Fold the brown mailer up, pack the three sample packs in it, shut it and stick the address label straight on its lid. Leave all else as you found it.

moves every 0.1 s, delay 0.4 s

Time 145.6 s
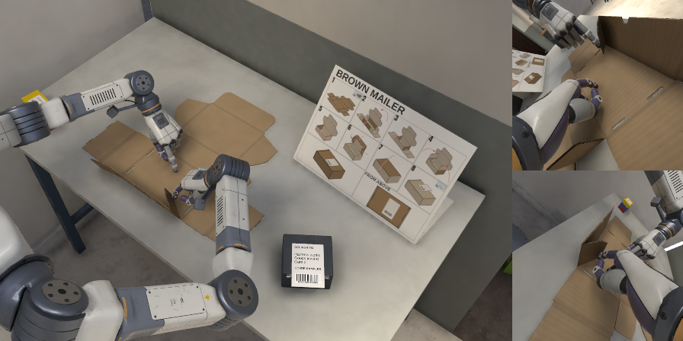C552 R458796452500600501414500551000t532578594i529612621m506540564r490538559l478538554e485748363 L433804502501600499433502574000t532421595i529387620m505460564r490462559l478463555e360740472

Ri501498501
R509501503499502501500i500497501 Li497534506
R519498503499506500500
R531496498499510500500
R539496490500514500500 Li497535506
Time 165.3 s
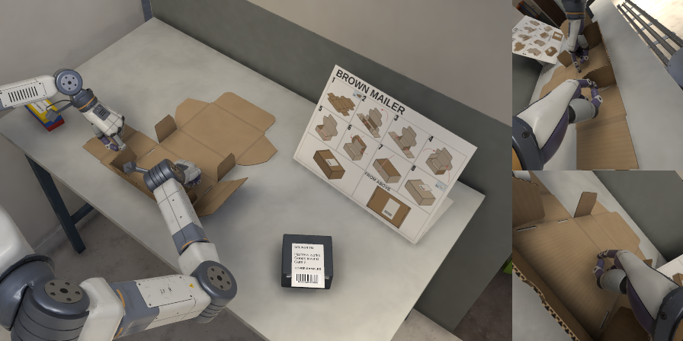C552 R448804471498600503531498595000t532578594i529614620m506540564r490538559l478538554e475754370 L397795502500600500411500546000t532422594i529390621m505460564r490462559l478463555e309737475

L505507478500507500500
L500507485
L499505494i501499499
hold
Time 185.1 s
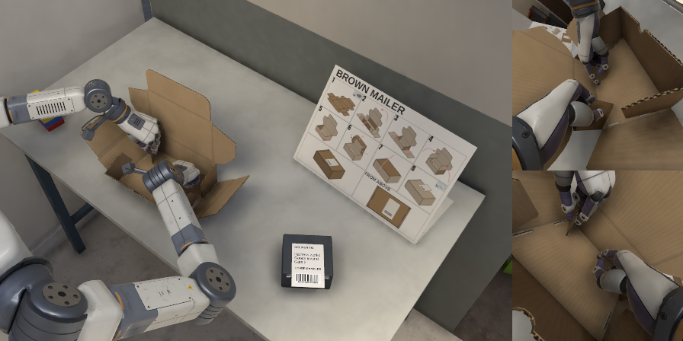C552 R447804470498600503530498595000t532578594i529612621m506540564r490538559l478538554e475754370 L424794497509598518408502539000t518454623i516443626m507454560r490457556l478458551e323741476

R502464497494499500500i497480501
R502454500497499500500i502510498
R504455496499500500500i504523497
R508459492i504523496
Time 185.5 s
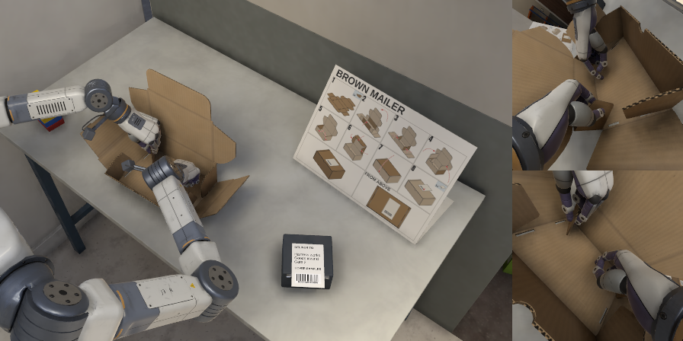C552 R447799467498600497529504596000t532577595i525585626m506540564r490538559l478538554e477751371 L424794498509598518408501539000t518454623i516443626m507454560r490457556l478458550e323741476

R513462487500502500500i502516496
R517466482501503500500e519485485
R521470477501505499500
R524476475501505499500
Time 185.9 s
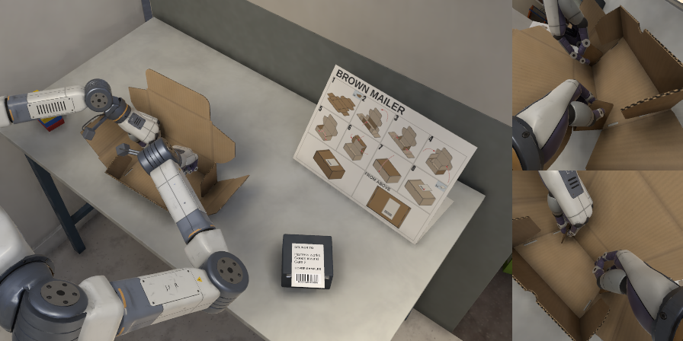C552 R448782465499600496529504596000t532578594i527599625m506540564r490538559l478538554e481746372 L424794498509598518408502539000t518454623i516443626m507454560r490457556l478458550e323741476

R528482473501506499500i500501500
R531489473501507500500
R533495473501508500500
R536501474501508500500
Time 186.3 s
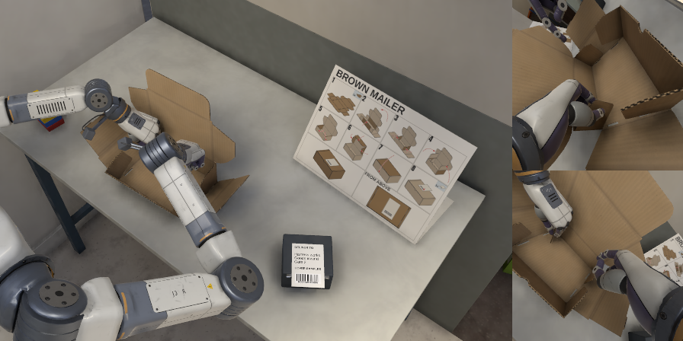C552 R455767455500600499534501594000t532578594i529609621m506540564r490538559l478538554e488740366 L424794498509598518408502539000t518454623i516443626m507454560r490457556l478458550e322740476

R538505474500508499500e512492459
R539508473500509499500
R535507477500508500500
R529506482500506500500
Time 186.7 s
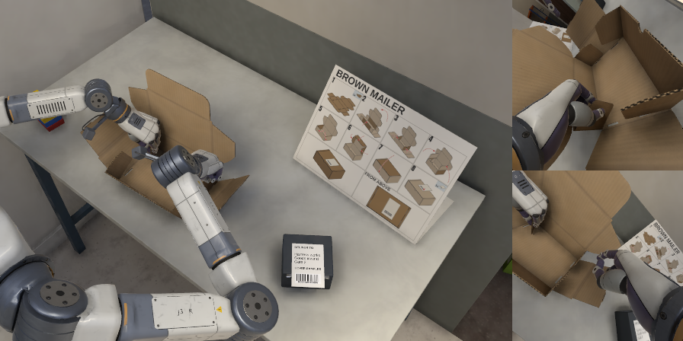C552 R469762441500600502545498589000t532578594i529610621m506540564r490538559l478538554e496738348 L424794498509598518408502539000t518454623i516443626m507454560r490457556l478458550e322740476

R519505490500504500500
R509504498
R503503503
hold
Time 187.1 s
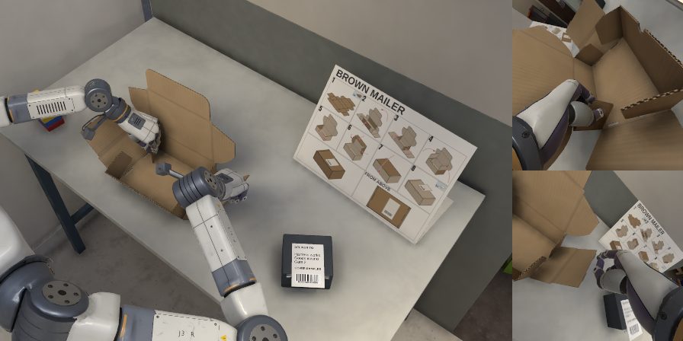C552 R483764430501600503554496584000t532578594i529610621m506540564r490538559l478538554e499734332 L424794498509598518408502539000t518454623i516443626m507454560r490457556l478458550e322740476

hold
hold
R501502505
R501502506
hold
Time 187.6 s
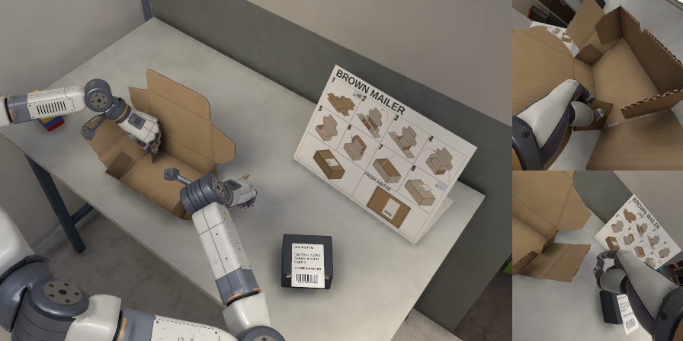C552 R485764428502600503556496583000t532578594i529610621m506540564r490538559l478538554e499734330 L424794498509598518408502539000t518454623i516443626m507454560r490457556l478458550e322740476

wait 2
Rt500499502
Rt499485516i499499501m500498512
Rt495460529i497497502m499510541r500500502l500500501
Rt489431529i496495503m500541557r500501503l501500502
Rt486427514i496496502m500565546r500502506l501501504
Rt487448501i498498501m501556521
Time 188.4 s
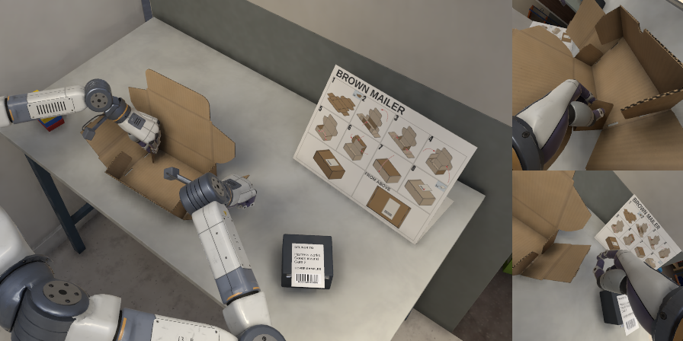C552 R485764428502600503556496583000t532578594i529610621m506540564r490538559l478538554e499734330 L424794498509598518408502539000t518454623i516443626m507454560r490457556l478458550e322740476

Rt492472495m501531503l500501503
Rm501511499
Rr500501501
hold
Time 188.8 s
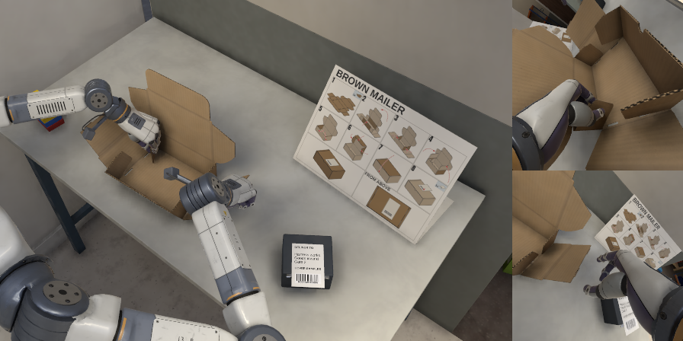C552 R485764428502600503556496583076t521505627i524606624m505587625r491539563l479538557e499734330 L424794498509598518408502539000t518454623i516443626m507454560r490457556l478458550e322740476

hold
hold
hold
hold
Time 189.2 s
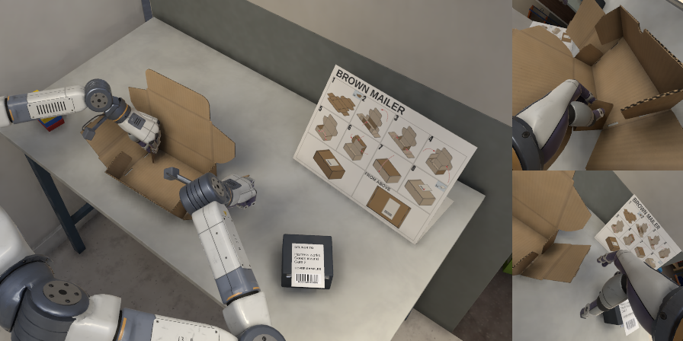C552 R485764428502600503556496583096t515488623i524606624m506606625r490540565l479539559e499734330 L424794498509598518408502539000t518454623i516443626m507454560r490457556l478458550e322740476

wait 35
R500511504500500499500
R499521503501500499500
R497532502502500499500
R496538502503501498500
R493540504504502497500
R488536508504502496500e490518499
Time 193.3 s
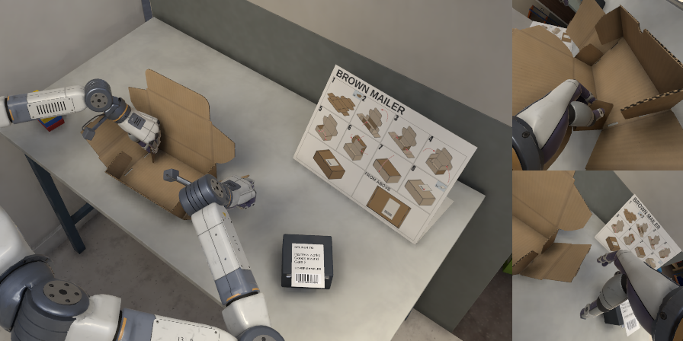C552 R485768428503600504555495583096t515488623i524606624m506606625r491540566l479539559e498736329 L424794498510598519408502539000t518454623i516443626m507454560r490457556l478458550e322740476

R480526514506504495500
R472516519508507494500
R466510522509508492500
R464507523510509491500
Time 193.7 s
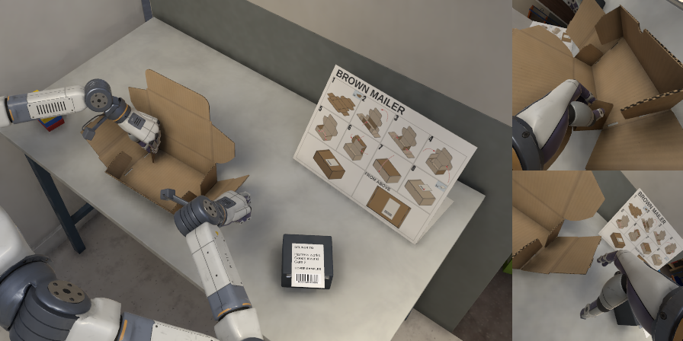C552 R482782428507599510557488581096t515488623i524606624m506606625r491540566l479539559e494743326 L424794498509598519408502539000t518454623i516443626m507454560r490457556l478458550e322740476

R463506523511509490500e470532530
R464504522512509488500e469528531
R464502521512509487500e467525531
R466499521510508488500e467521531
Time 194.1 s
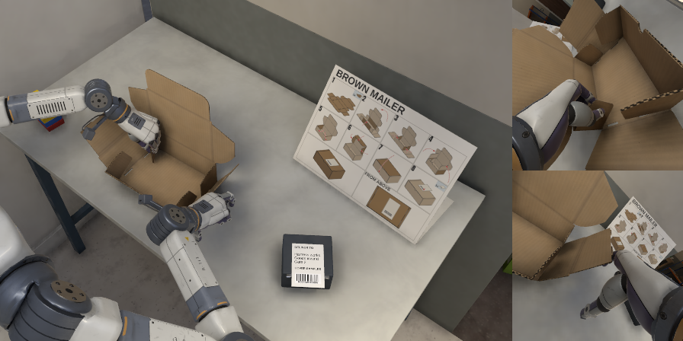C552 R471786435517597520562474574096t515488623i524606624m506606625r491540566l479539559e488752333 L424794498509598519408502539000t518454623i516443626m507454560r490457556l478458550e322740476

R476496523505504494500
R488493526500500500500
R497493529496497504500
R500495530495495505500
